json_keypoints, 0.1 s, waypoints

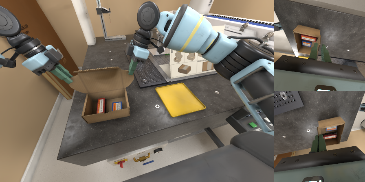R 566 -83 156, 0 34 -94, -100 1 0, 2. L 576 181 157, -2 -34 -94, 100 -4 0, 14. Base. Head -14 46. Camera 209 -20 398, 68 -17 -72, -25 -97 0
{"right": {"points": [565.5, -123.9, 268.8, 576.4, -82.9, 156.0, 554.7, -82.7, 156.1]}, "left": {"points": [578.4, 221.6, 270.2, 593.7, 180.0, 157.3, 559.3, 181.5, 157.4]}, "base": [0.0, 0.0, 0.000], "head": [-0.251, 0.799]}

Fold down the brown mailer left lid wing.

{"right": {"points": [565.3, -124.3, 269.2, 575.3, -83.0, 156.5, 555.3, -82.7, 156.6]}, "left": {"points": [578.0, 222.0, 270.5, 586.5, 180.5, 157.7, 566.2, 181.4, 157.7]}, "base": [0.0, -0.1, 0.000], "head": [-0.254, 0.797]}
